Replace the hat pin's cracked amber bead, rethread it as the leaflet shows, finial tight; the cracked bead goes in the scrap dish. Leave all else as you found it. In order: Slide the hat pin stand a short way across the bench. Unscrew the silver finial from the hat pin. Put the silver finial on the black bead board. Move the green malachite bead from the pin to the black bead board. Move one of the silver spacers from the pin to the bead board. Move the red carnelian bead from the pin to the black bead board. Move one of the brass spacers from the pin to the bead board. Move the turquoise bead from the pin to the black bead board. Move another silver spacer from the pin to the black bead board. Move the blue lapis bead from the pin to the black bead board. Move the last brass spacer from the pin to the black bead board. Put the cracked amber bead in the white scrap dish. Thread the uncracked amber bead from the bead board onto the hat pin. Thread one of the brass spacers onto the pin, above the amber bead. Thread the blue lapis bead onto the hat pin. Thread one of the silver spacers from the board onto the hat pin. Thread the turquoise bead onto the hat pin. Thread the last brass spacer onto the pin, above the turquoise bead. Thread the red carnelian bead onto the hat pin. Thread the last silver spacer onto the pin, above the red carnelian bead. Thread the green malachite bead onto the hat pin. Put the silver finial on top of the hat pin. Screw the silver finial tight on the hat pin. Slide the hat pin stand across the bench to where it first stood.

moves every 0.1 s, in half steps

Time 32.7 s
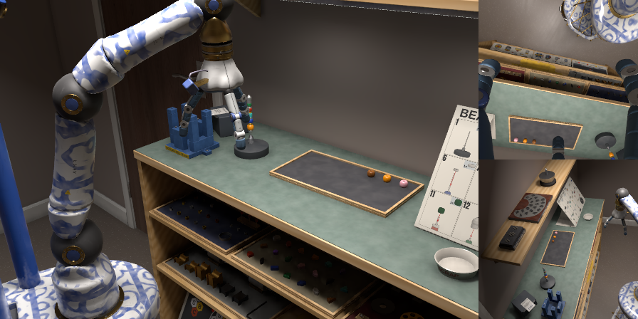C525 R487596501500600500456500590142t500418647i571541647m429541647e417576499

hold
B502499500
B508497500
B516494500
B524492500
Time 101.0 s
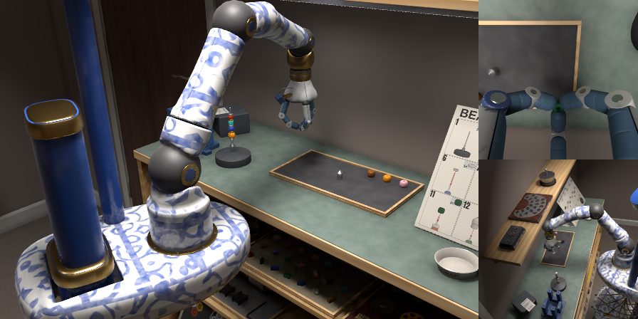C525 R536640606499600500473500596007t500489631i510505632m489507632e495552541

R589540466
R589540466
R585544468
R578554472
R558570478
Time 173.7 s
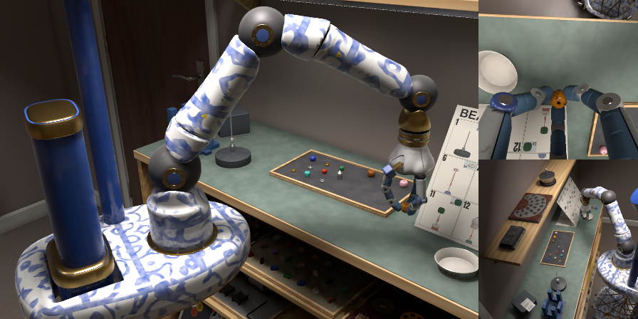C525 R585645497499600500473499596016t500484646i514508646m486508646e511552505

R570516425
R567518427
R561532434
R552548446
R532550468
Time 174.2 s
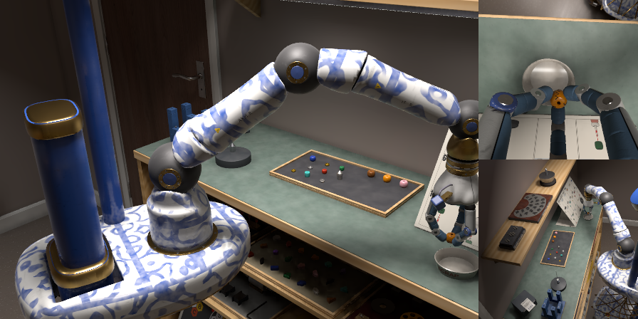C525 R602653478499600500473499596016t500484646i514508646m486508646e527568495

R513542489
R502524500
R500508502
hold
hold
hold
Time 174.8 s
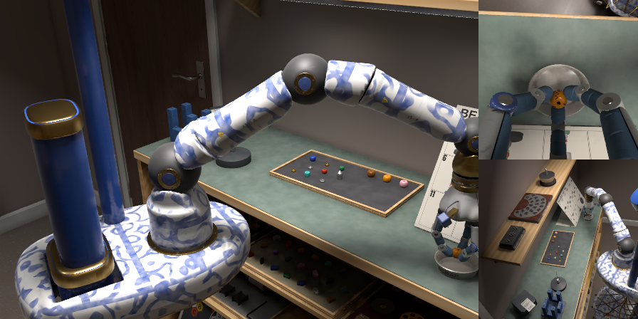C525 R604659477500600500473500596016t500484646i514508646m486508646e529571494

hold
R504514504
R505530508
R505534508
R502528504
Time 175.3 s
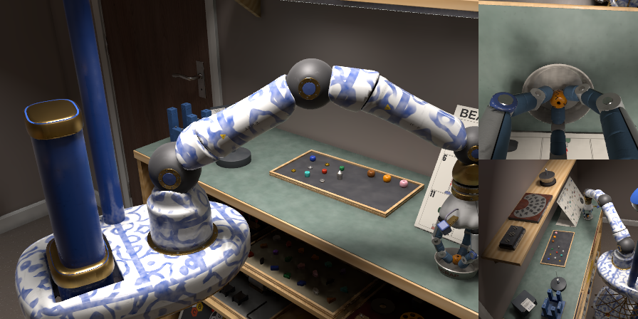C525 R605664478500600500473500596016t500484646i514508646m486508646e530574495

R500516500
R500504500
R500500500
hold
Rt500506498i492495496m508496497
Rt500502499i497498499m503499499
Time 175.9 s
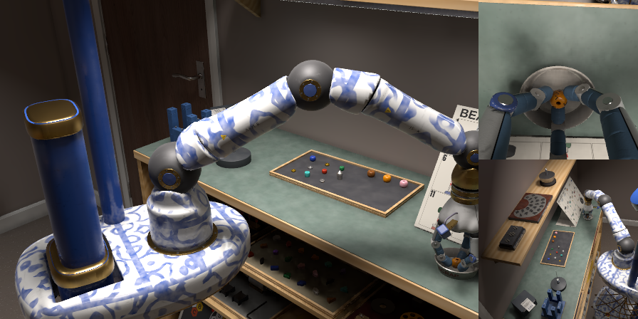C525 R605667478500600500473500596016t500484646i514508646m486508646e531574494

R500502500t500499500i501500500m499500500
Rt500499500i501501500m499500500
Rt500498500i501501500m498501500
R500500500t500498500i502501500m498501500
R500496500t500497500i503502500m497502500
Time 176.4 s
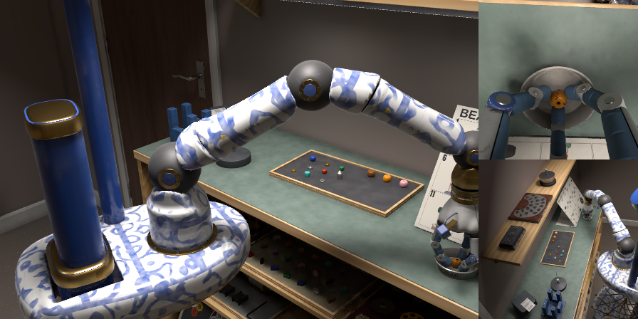C525 R605667478500600500473500596020t500481646i515508647m485509646e531574494

R500478500t500498500m496502500
R500456502t500500499
R494432506t500500499
R485418515t500499500
R461432539500504500500
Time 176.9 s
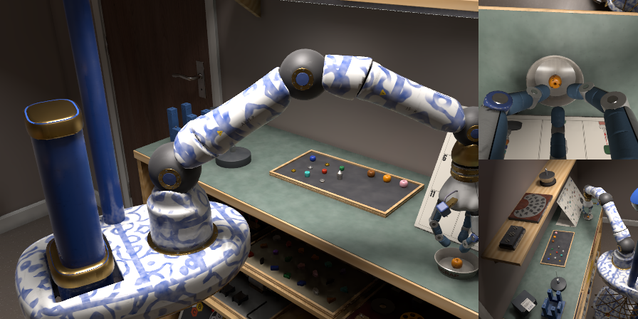C525 R604653480501600500473500596026t500479646i518510647m481510647e526568496

R441456562500510502500t500499501
R431472573500518502500
R428484575500524502500e441446546
R426486577500526502500e439450544
R426486577500526502500e439456536
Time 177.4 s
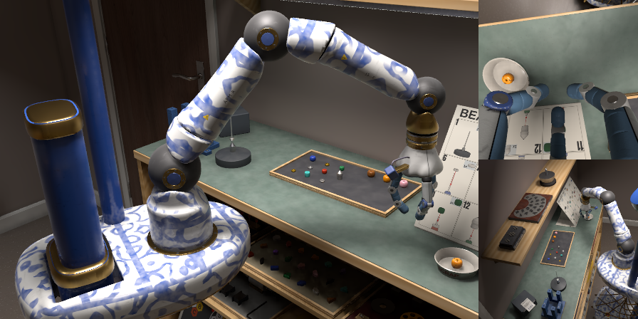C525 R585645499501600500491501600027t500478647i518510647m481511647e510551507

R426486577502526502500
R430486579502526502500
R442490584500526502500
R457494593500526502500
R485500599500526502500
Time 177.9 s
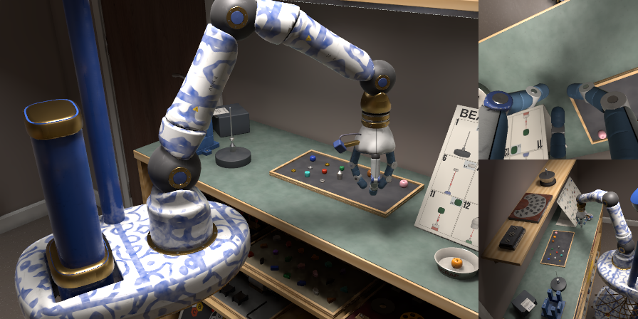C525 R568642522501600499516500599027t500478647i518510647m481511647e495543514

R513506601502526502500
R535512599502526500500
R548514592500524500500
R554516590502526500500
R556516590502526498500
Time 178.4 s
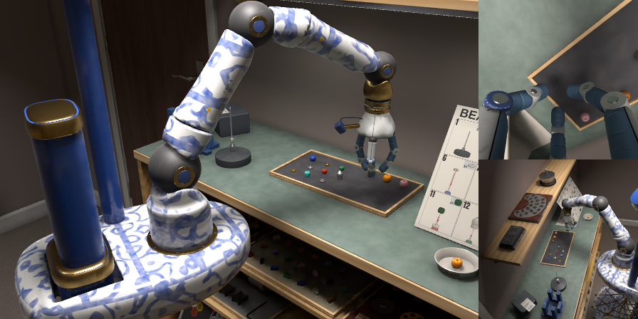C525 R577645549499600499540501592027t500478647i518510647m481511647e505552527

R554516588502524498500
R554518588502526498500
R550530580500526498500
R545544569500526498500
R527546542502526498500
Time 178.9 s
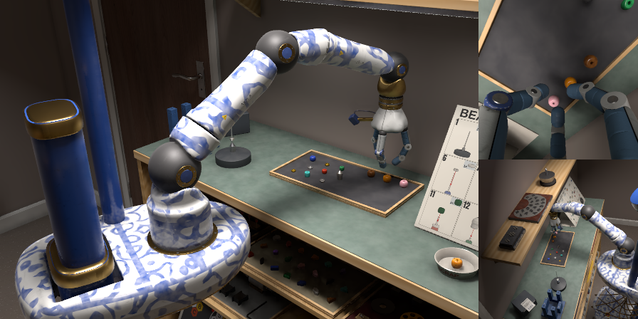C525 R591652571499600499561501579027t500478647i518510647m481511647e519571540

R513540515502524498500
R504524502502514498500
hold
hold
hold
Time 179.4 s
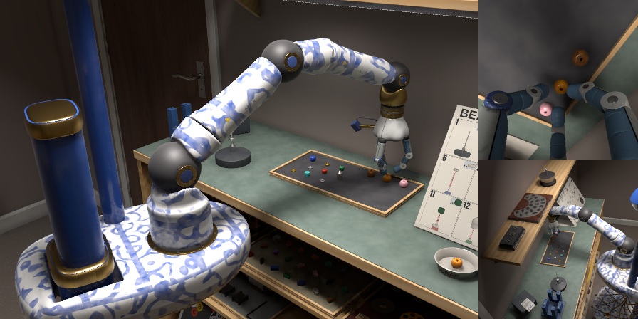C525 R592658574500600500570500571027t500478647i518510647m481511647e520574542

hold
R502514504t500498500i502501500m499501500
R501528508
R499534508
R498532502i501501500
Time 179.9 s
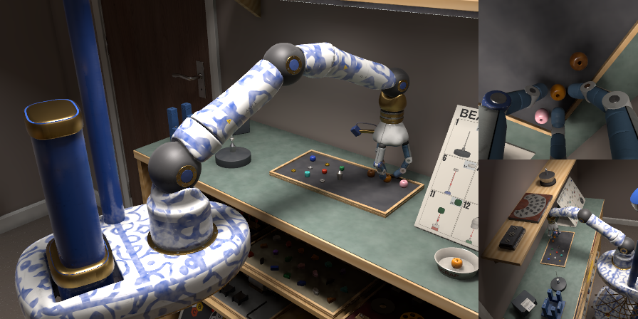C525 R592663575500600500570500571030t500477647i520511647m480511647e521577543

R500518500
hold
hold
hold
Rt500505500i495497500m504498500
hold
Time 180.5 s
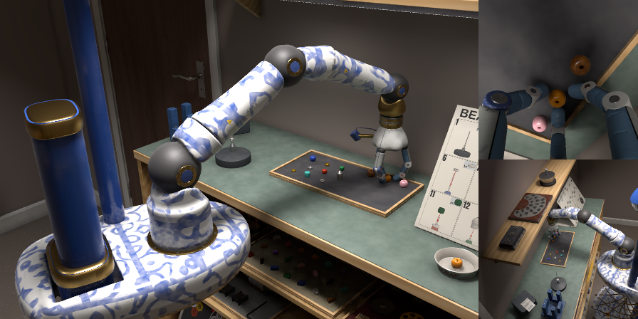C525 R592665575500600500570500571026t500479647i518511647m482511647e522578543

Rt500505500m504498500
Rt500505500i495497500m504497500
Rt500505500i495497500m504497500
Rt500505500i495497500m505497500
Rt500503499i496498498m504498498
Rt500506496i492496495m508496495
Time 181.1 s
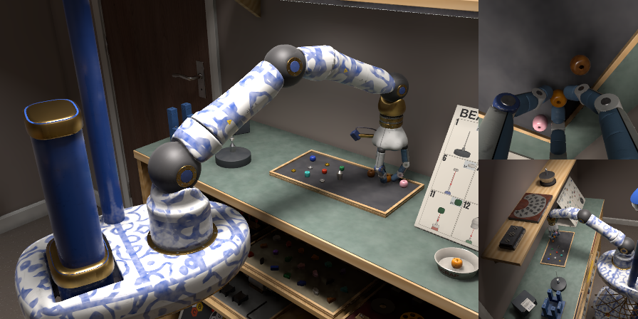C525 R592665575500600500570500571017t500484648i514508648m485508648e522577543

Rt500509495i488493493m512493493
hold
Rt500508496i489494494m511494494
hold
hold
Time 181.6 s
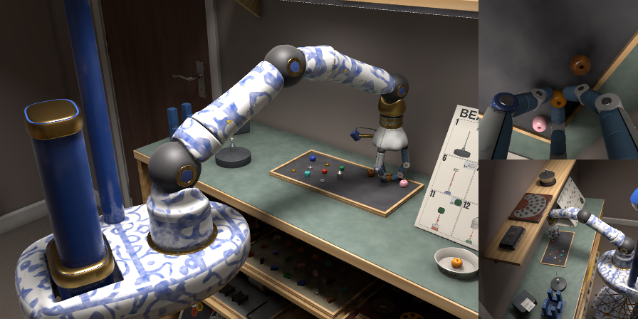C525 R592665575500600500570500571015t500485646i513507647m486508646e522578543

R500480500
R498458500
R486434505
R469422516500498500500
R444432526500490500500e449448506
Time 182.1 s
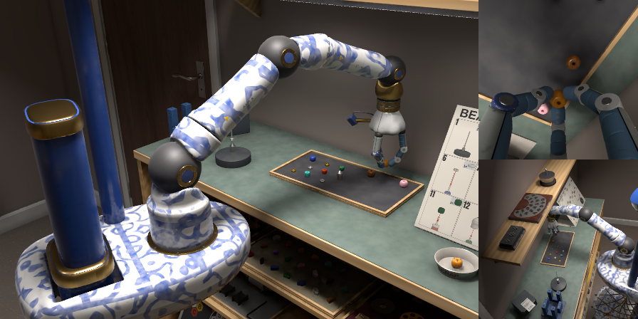C525 R589652577500600500569500572015t500485646i513507647m486508646e517571543

R423452535500480500500
R413462540500476502500
R413468540498476502500
R411470542498474502500
R409470544500474502500
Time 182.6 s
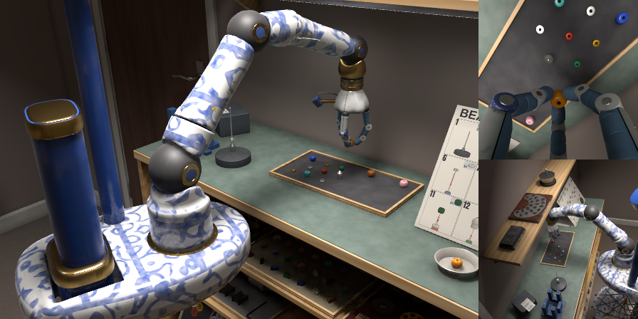C525 R566641587501600500552500585015t500485646i513507647m486508646e501556543

R411468542500476502500
R411468542500476502500
R411470542500476500500
R411470542500476500500
R413468542500476502500
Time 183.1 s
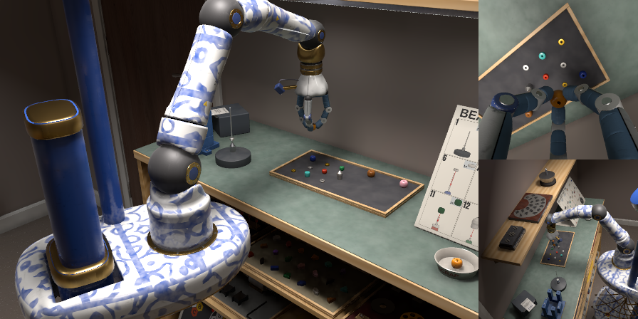C525 R541633599501600500531499595015t500485646i513507647m486508646e487548541

R411468542500476502500
R413470540498476502500
R413470542498476502500t500507497i488496494m510493494
R413470542500476502500
R413470542500476500500
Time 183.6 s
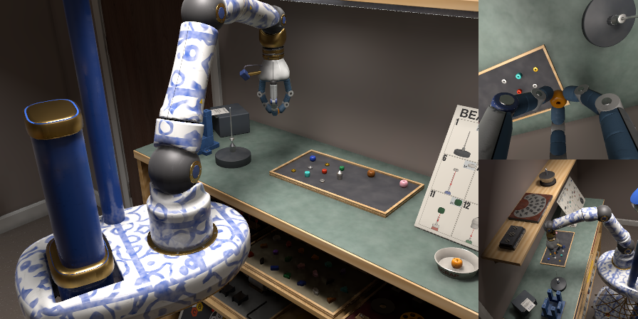C525 R516624610500600500508500600015t500485646i513508647m485508646e478545540

R411470542500474500500
R411476542500476502500
R411486542500476502500i490494494m512494494
R415496540500474502500
R436502531500476502500
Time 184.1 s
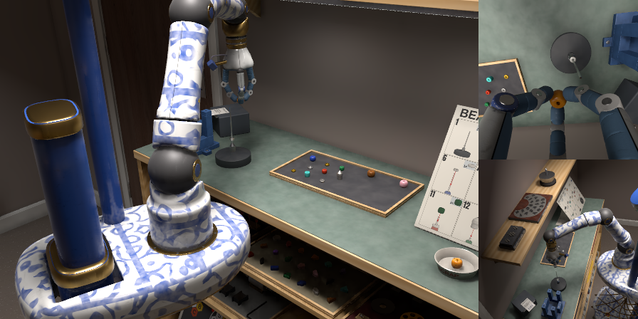C525 R491619622501600499484501599015t500485646i513508646m485508646e472545544

R456504521502478500500
R479502509502486500500
hold
hold
hold
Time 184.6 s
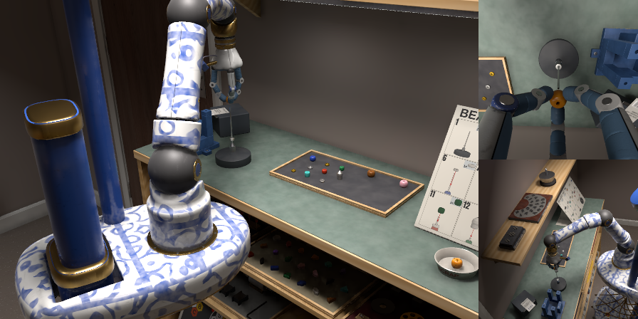C525 R486620624500600500473500596015t500485646i513508646m485508646e470546545

R500500500
R500504500
R500508500
R500508500
R500508500
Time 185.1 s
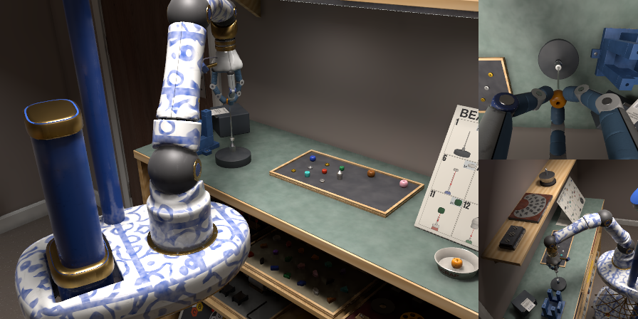C525 R485621625500600500473500596015t500485646i513508646m485508646e471546545

R500510500
R500510500
R500508500
R500508498
R500510498
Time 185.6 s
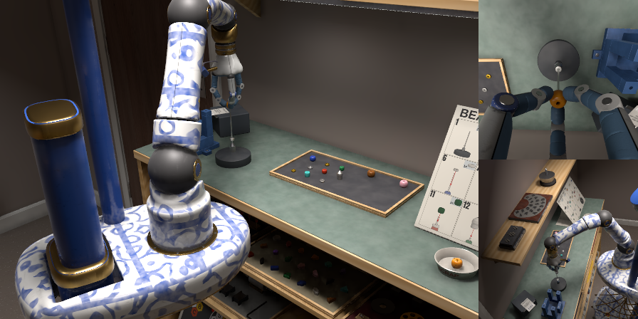C525 R485624624500600500473500596015t500485646i513508646m485508646e471546546

R502508500
R502504500
R500502500
hold
hold
R500516500
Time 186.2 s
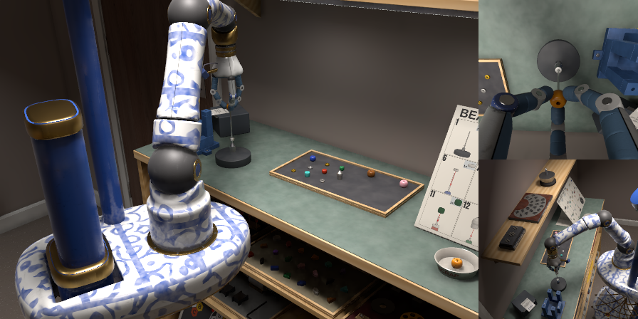C525 R486625625500600500473500596015t500485646i513507646m486508646e471546546

R500536500e495504510
R500550500
R500560498
R500564498
R500560500
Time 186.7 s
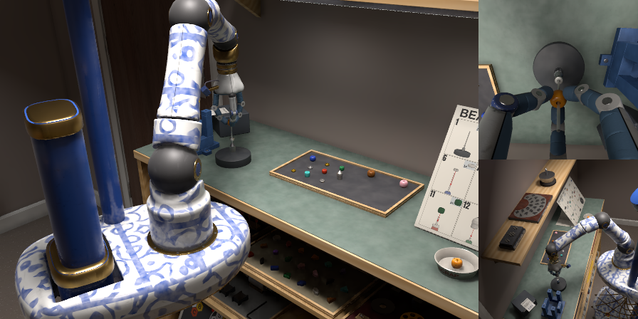C525 R486639624500600500473500596015t500485646i513507646m486508646e471549549

R500550500
R500538498
R500520498
R500506500
hold
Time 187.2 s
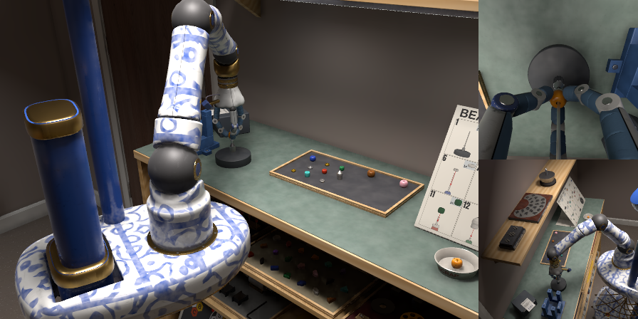C525 R486648625500600500473500596015t500485646i513507646m486508646e472551552

hold
Rt500504498i495497497m506497497
R500502500t500501500i499500500m501500500
Rt500499500i501500500m499500500
Rt500498500i501501500m499501500
Rt500498500i502501500m498501500
R500496500t500497500i502502500m498501500
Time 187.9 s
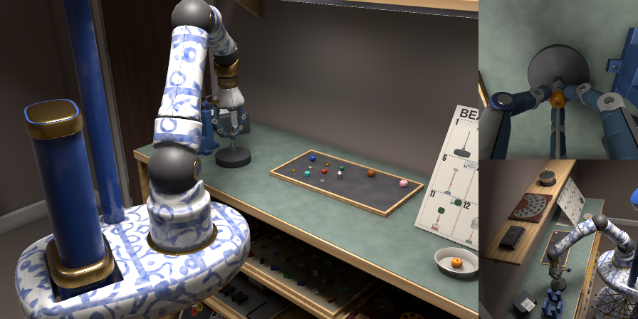C525 R486648625500600500473500596020t500482647i515508647m484509647e472551552

R500478500t500495500i505503500m495503500
R500458500m497502500
R500438498
R502424500
R502418500
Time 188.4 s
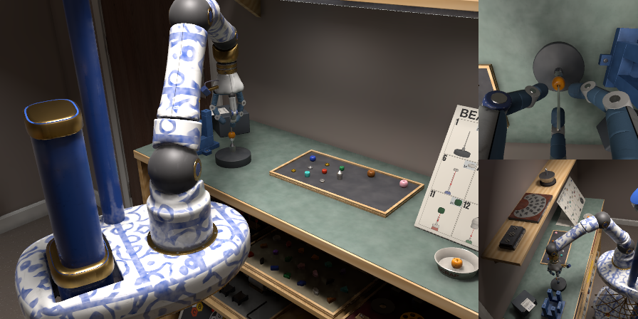C525 R486635624500600500473500596030t500477647i520511647m480511647e471548548

R500420500
R500436500
R500454500
R500478502
hold
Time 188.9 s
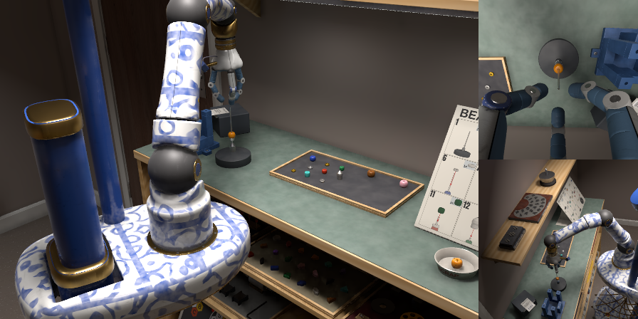C525 R486620624500600500473500596030t500477647i520511647m480511647e470546545

R500500500
hold
Rt500499500m499501500
Rt500491503i507504503m492505503
Rt500473505i524514505m476514505
Rt500454503i540523503m460523503
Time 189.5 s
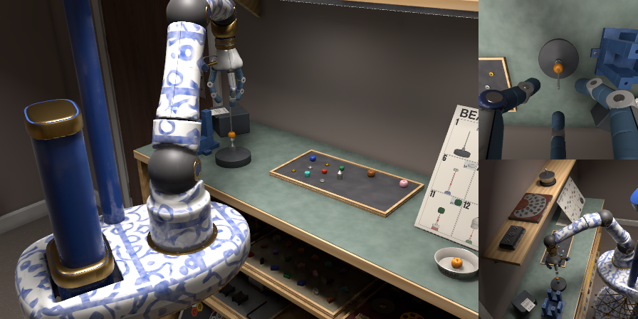C525 R486620625500600500473500596064t500459651i534519651m466520651e470546545

Rt500455498i542525497m458524497
Rt500468495i530517495
Rt500485495i515509495
Rm494503498
Rt500498499
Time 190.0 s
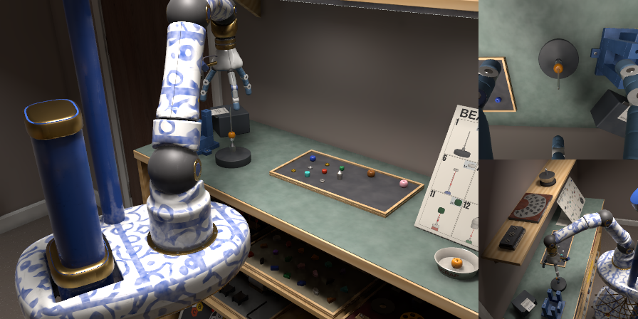C525 R486620625500600500473500596142t500419647i570541647m430540647e470546545

Rt500503500i499500499m500500499
R504500496t500514500i494496500m506497500
R511500493t500513500i489494500m510494500
R519500487t500510500i490494500m510495500
R527502484t500506500i490494500m509495500
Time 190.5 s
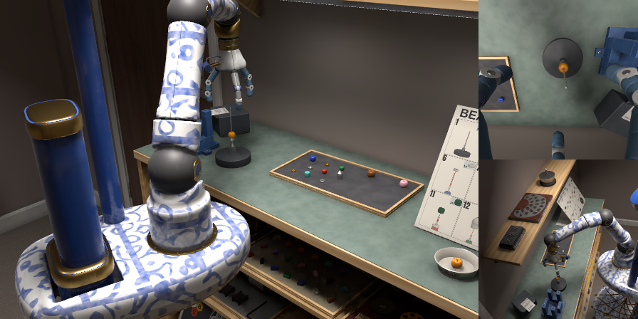C525 R489620623500600500473500596121t500433647i559534647m440535647e471545544

R534506480i490494500m509495500
R540510475t500504500i490494500m509495500
R542514473t500505500i490494500m509495500
R542520473t500507500i490494500m509495500
R540526475t500508500i490494500m509495500
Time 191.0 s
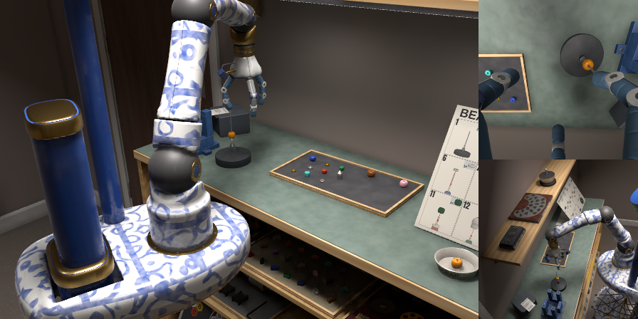C525 R500625616500600500473500596093t500442647i544525647m453527647e474544541

R538530477t500508500i490494497m509494500
R538532477t500508499i490494492m510494496
R536532477t500508499i489494488m510494492
R536534477t500508500i490494489m510494489
R536534477t500511494i490495493m510494489
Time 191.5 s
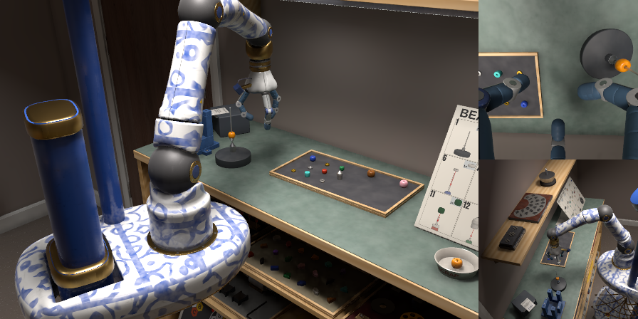C525 R510634610500600500473500596059t500454646i528516634m469518638e477544540

R536532477t500512490i491495497m510495493
R536534477t500511488i495497499m509495497
R536534479t500511492i496497500
R536534477t500509496i496497500m505497500
R536532477500500500500t500507498i496498500m505497499
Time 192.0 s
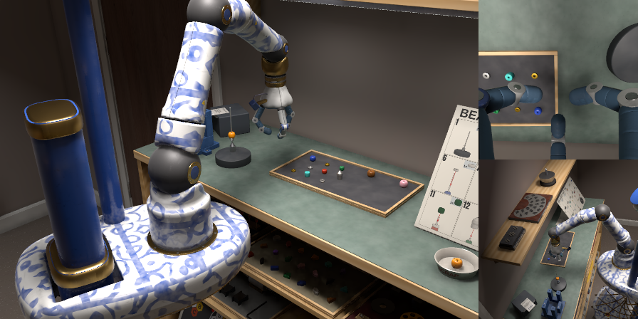C525 R520644603500600500473500596032t500472633i519511633m480511633e482546540

R536532479t500505499m504498500e513508509
R536536479t500504500
R532538480t500506500
R527540482t500503499i498499499m502499498
R521542485t500501500i499500500m500500499
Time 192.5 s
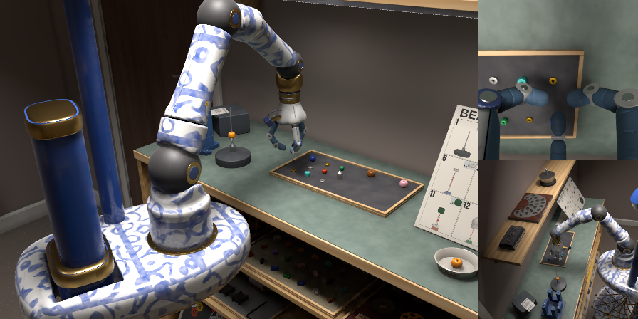C525 R529654598500600500473500596023t500479632i517510632m484510632e487549542

R515540491i499499500m501499500
R508534495t500502499i497498498m503498498
R502524496t500502500i501500500m499500500
R500516498m499501501
R500508500
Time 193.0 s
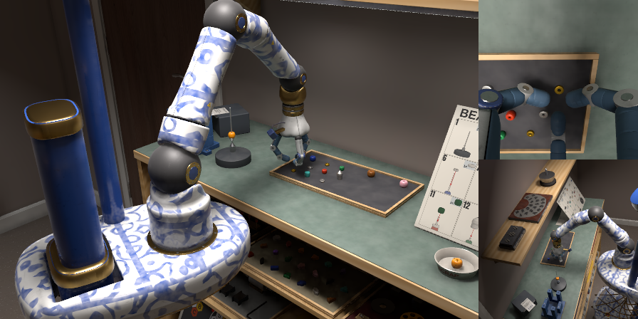C525 R531662597500600500473500596022t500481632i516509632m484509632e490551545

hold
hold
R500516500
R498530500
R498534500
